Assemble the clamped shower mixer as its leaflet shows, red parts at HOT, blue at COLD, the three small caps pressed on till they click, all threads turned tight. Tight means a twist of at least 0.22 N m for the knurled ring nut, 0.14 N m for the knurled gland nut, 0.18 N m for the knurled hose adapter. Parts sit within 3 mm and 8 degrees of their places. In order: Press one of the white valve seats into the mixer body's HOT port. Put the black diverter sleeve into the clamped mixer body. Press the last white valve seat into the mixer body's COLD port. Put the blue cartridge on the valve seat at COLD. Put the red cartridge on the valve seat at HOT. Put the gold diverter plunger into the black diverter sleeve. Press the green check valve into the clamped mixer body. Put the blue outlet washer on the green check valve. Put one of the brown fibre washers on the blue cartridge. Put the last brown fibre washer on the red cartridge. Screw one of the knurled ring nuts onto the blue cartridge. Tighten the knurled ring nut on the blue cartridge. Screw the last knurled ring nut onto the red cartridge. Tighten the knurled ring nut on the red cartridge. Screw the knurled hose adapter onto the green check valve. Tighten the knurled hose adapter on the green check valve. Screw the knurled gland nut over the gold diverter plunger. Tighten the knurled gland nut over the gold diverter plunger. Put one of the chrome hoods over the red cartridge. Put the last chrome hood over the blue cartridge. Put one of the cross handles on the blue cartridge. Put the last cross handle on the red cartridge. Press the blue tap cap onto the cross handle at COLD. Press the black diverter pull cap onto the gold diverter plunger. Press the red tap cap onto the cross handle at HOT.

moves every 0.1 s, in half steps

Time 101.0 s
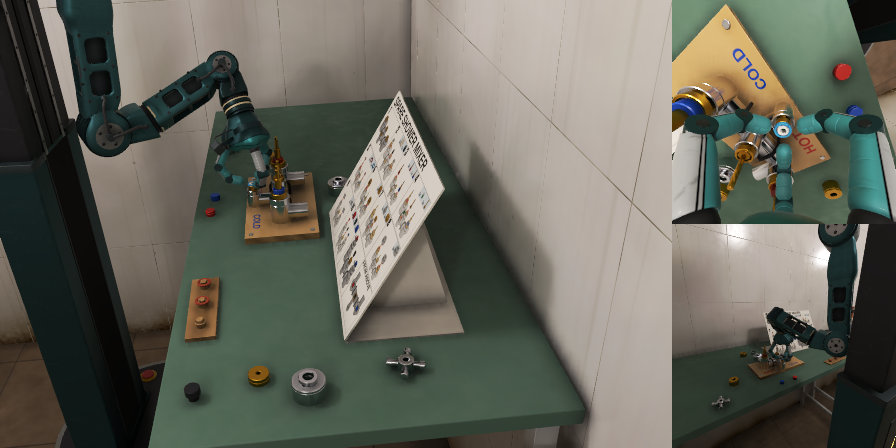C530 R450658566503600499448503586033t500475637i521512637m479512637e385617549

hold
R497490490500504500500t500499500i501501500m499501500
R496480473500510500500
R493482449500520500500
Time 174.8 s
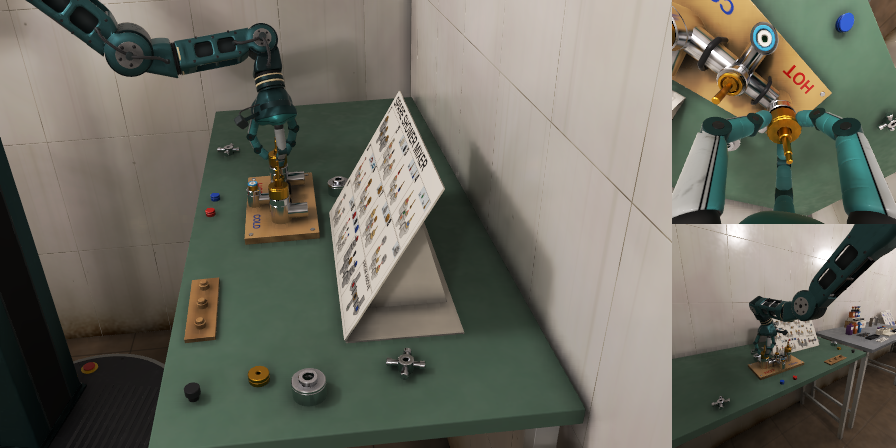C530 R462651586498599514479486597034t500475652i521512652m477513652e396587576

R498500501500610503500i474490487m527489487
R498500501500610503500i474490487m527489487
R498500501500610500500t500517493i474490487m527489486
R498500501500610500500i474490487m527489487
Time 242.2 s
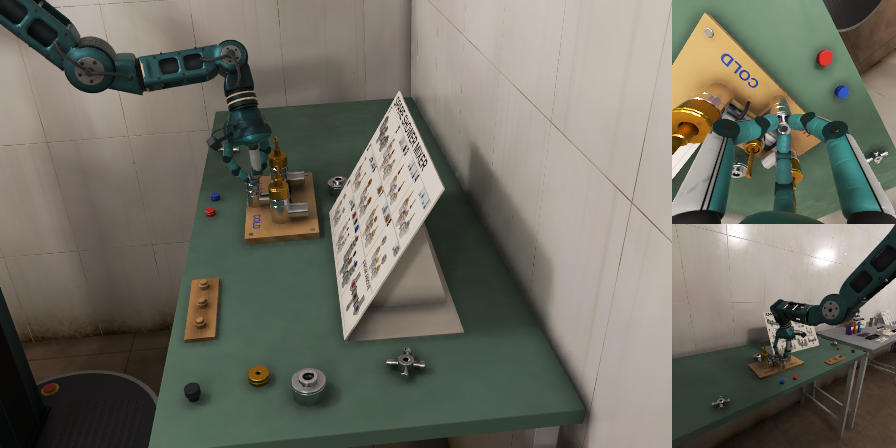C530 R450653566497599513471487595014t500484651i512507652m487508652e383588560

R497502500500604503500i466481470m535481470
R497502500500604503500i466481470m535481470
R497502500501604502500
R497502500501604502500i465481469m535481470
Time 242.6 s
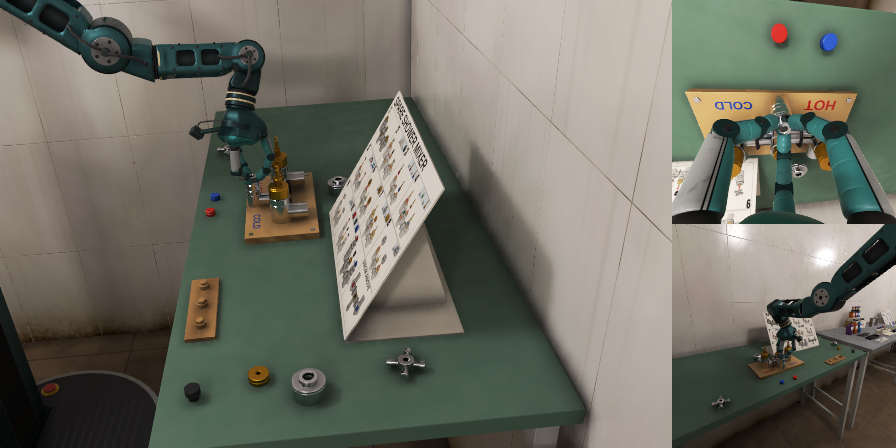C530 R450653566507599511546487588014t500484651i512507652m487508652e392579561

R497502500501604502500i465481469m535481470
R497502500501604502500i465481469m535482470
R497502500501604502500i465481469m535482470
R497502500501604502500i465481469m535482470
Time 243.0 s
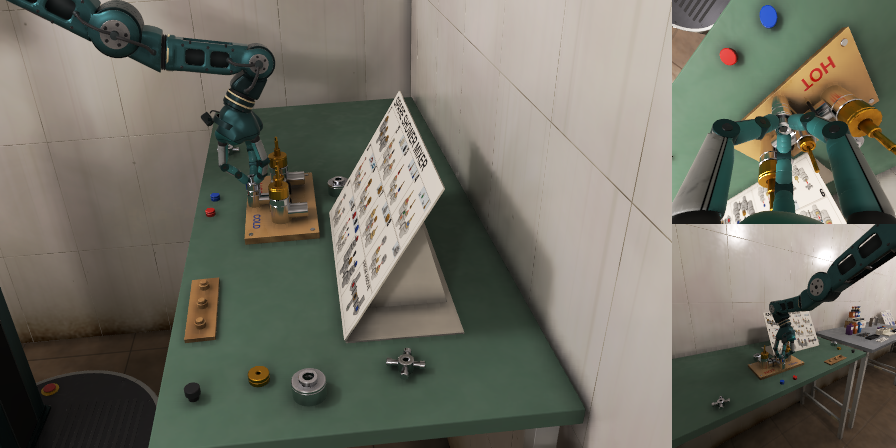C530 R450654566513599503594487531014t500484651i513507652m487508652e398572559

R496502501501600502500i465481469m535482470
R496502501503584500500i465481469m535482471
R498502501502562499500i465482470m535482471
R499502498500542500500i465482470m535483471
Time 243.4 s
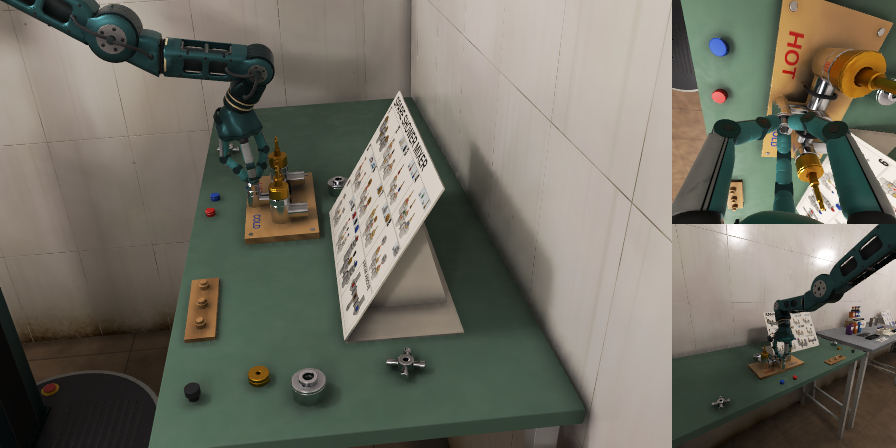C530 R450653566512599496595487472013t500485650i512507652m487508652e397574556

R499502498501528502500i465482471m535483471
R498502497503518500500i466483471m535483471
R498502497502512499500t500523486i466483471m536483471
Ri465483470m536483471
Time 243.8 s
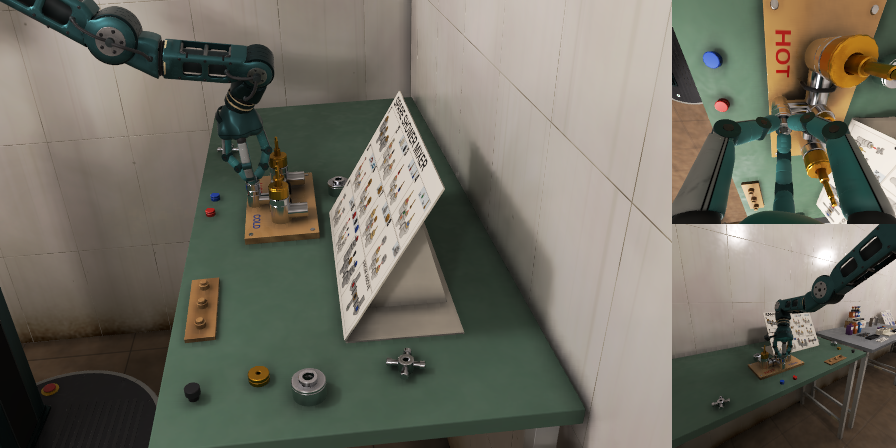C530 R450653566511599494590488459013t500486650i512507652m486508652e397574555

R496502498502506499500i465483471m536483471
Ri465483471m536483471
Ri465483470m536483470
Rt500517490i472487479m529486480
R498502497502502499500t500506497i489495494m511495494
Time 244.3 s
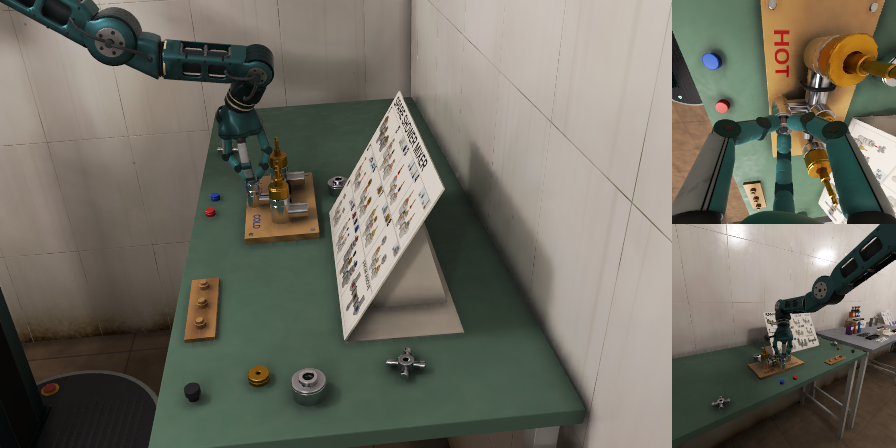C530 R450653566511599494590488458013t500486650i512507652m486508652e397575555

R498502497502500499500t500499500i501500500m499500500
R498502497502498499500
Rt500498500i501500500m499501500
R500502497500496497500t500497500i500500499m499501499
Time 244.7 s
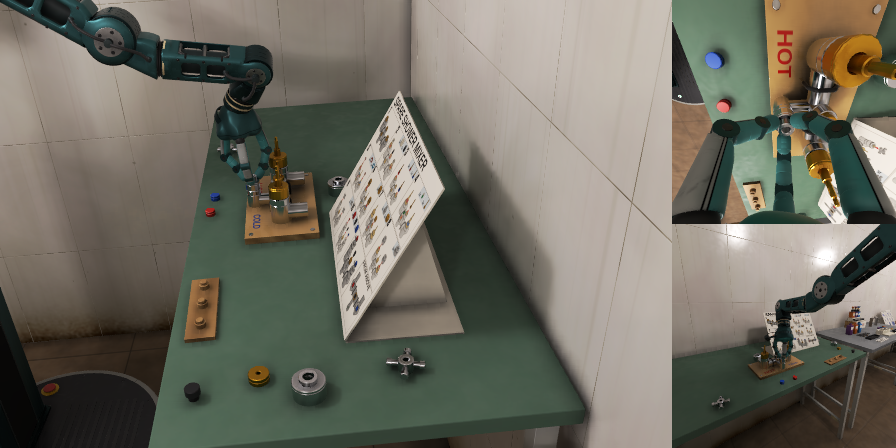C530 R449654566511599495590488459018t500485650i515509653m484509653e397575555

R503502498500484497500i500500499m498501499
R503500498500448497500t500499500m498501500
R503500498499412498500
R502500499500396500500
